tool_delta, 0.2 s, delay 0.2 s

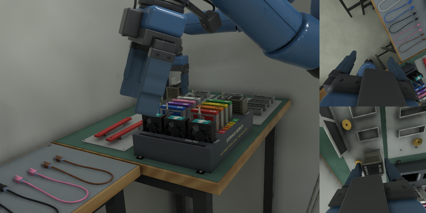R 36 274 1095, 0 100 0, 84 0 -55, 68. L -40 116 440, -33 94 -9, -29 0 96, 94. Base. Camera 352, -2 29 96, 100 7 0

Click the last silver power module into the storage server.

R500500500500500500460 L500500500 B500500500
